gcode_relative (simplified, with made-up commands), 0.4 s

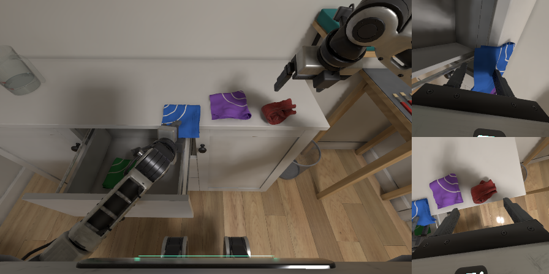R 476 -242 970, 43 -1 -90, -2 -100 0, 100. L 466 97 785, 85 -12 -52, 51 -8 86, 59. Base. Head 0 54. Camera 113 0 1251, 58 0 -81, 0 -100 0

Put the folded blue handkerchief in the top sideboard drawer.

T2 G91 G1 X9.4 Y-2.4 Z8.4 A-1.2 B-9.1 C0.1 S62.0
